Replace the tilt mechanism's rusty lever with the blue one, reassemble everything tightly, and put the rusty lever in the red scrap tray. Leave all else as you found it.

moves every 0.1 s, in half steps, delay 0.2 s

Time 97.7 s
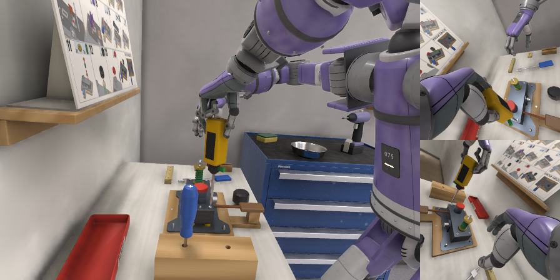C515 R500551463487598484439479424060t515510624i524584626m506585625r490540567e587494516 L507532396500600499576499435035t515479624i524429625m506429625r490457556e546466310

hold
hold
hold
L500500500
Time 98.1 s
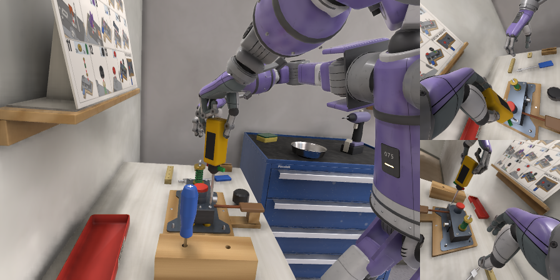C515 R500551463487598484439479424060t515510624i524584626m506585625r490540567e587494516 L506532397501600499576499435035t515479624i524429625m506429625r490457556e546466311

L500504500
L500510500
L500514500t503455481
L500514500
L502514499
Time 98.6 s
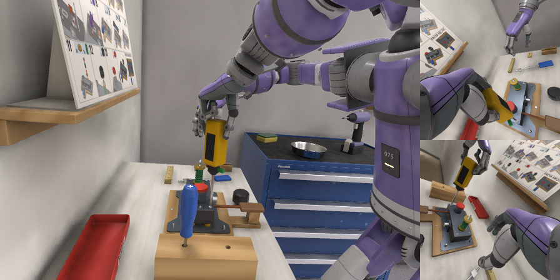C515 R500551463487598484439479424060t515510624i524584626m506585625r490540567e587494516 L506534397501600499576499435035t515479624i524429625m506429625r490457556e545467311

L502516499
hold
Lt508456481m500523491
L501512497
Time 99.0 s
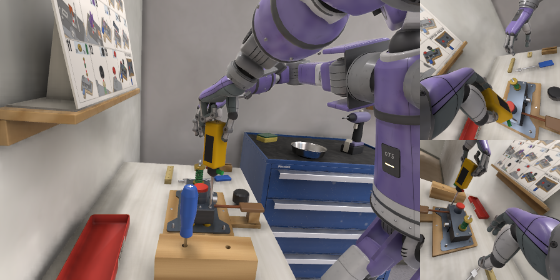C515 R501551463487598484439479424060t515510624i524584626m506585625r490540567e587494516 L506535397500600500576500435035t511479624i524429625m506428625r490457556e545468311

hold
Lt510456481
hold
hold
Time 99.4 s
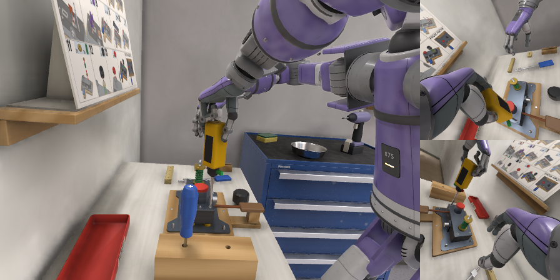C515 R501551463487598484439479424060t515510624i524584626m506585625r490540567e587494516 L506535397500600500576500435035t511479624i524430625m508428625r490457556e545468311

hold
hold
hold
L502514496t509455481
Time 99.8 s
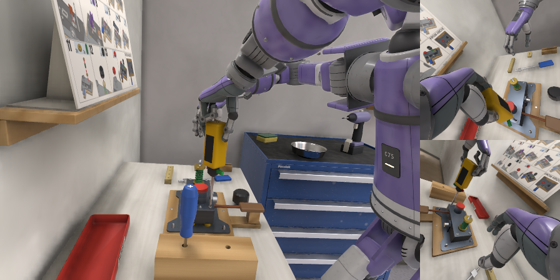C515 R501551463487598484439479424060t515510624i524584626m506585625r490540567e587494516 L506535397500600500576500435035t513479624i524429625m508428625r490457556e545468311

L502512496
hold
hold
hold
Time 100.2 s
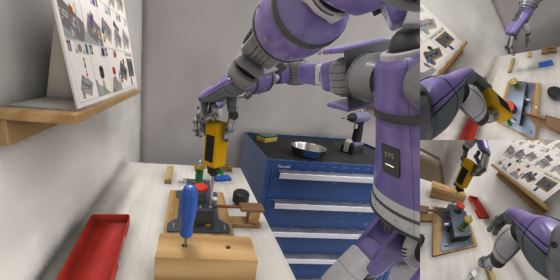C515 R501551463487598484439479424060t515510624i524584626m506585625r490540567e587494516 L507534397500600500576500435035t514479624i524429625m508428625r490457556e545468311

hold
hold
Lt508455481
hold
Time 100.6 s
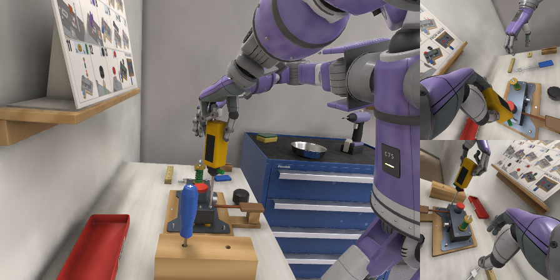C515 R501551463487598484439479424060t515510624i524584626m506585625r490540567e587494516 L507534397500600500576500435035t515479624i524429625m508428625r490457556e545468311

L501514497
L501512497
hold
L501514497
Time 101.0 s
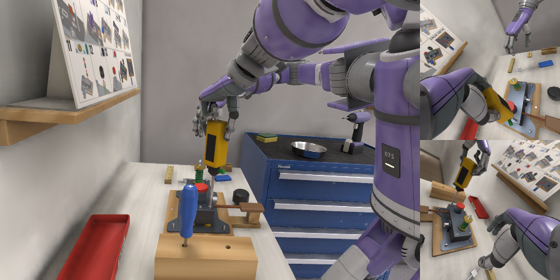C515 R501551463487598484439479424060t515510624i524584626m506585625r490540567e587494516 L507534397500600500576500435035t517479625i524429625m508429624r490457556e545468311

Lm498520492
hold
L501512497
hold
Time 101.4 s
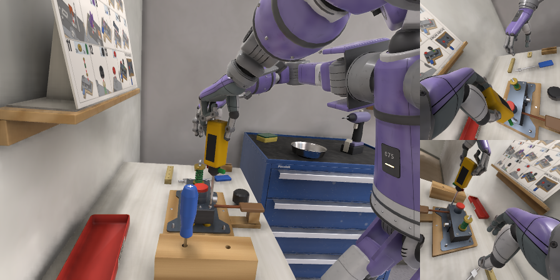C515 R501551463487598484439479424060t515510624i524584626m506585625r490540567e587494516 L507534397500600499576500435035t518479625i524429625m507429624r490457556e545468311

hold
hold
L501498497t503455480
L502484499
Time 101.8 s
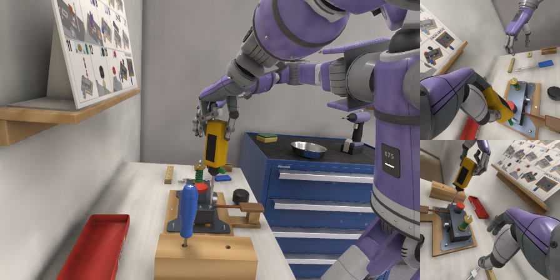C515 R501551463487598484439479424060t515510624i524584626m506585625r490540567e587494516 L507534397500600499576500435035t518479625i524429625m507429624r490457556e545468311

L500470500
L501462502
L505472511
L509486525
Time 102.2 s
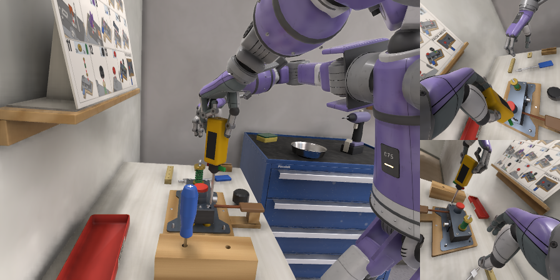C515 R500551463487598484439479424060t515510624i524584626m506585625r490540567e587494516 L507531397501600499576499435035t518479624i524429625m507429625r490457556e546467310

L517494551e486486545
L522496574e481484562
L519496595e477484586
L508500604t502455480e475496597
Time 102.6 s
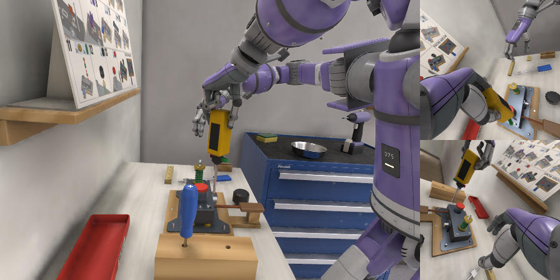C515 R500551463487598484439479424060t515510624i524584626m506585625r490540567e587494516 L509528402501600499576499435035t518479624i524429625m507429625r490457556e545464315

L486502607503500501500e476508602
L468508597
L462510582e478540576
L468512564e477560556
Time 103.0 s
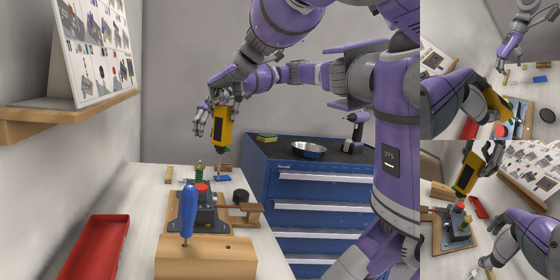C515 R500551463487598484439479424060t515510624i524584626m506585625r490540567e587494516 L510528423501600499576499435035t516479624i524429625m507429625r490457556e540463334

L481516536e482552531
L492520513e490534511
L498512501e494520499
L500502500e497510499
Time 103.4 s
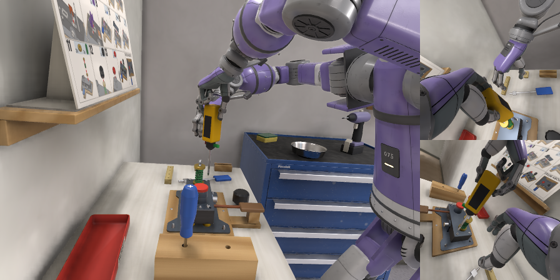C515 R500552463487598484439479424060t515510624i524584626m506585625r490540567e587495516 L504531437501600500576499435035t516479624i524429625m507429625r490457556e536473347

hold
hold
hold
hold
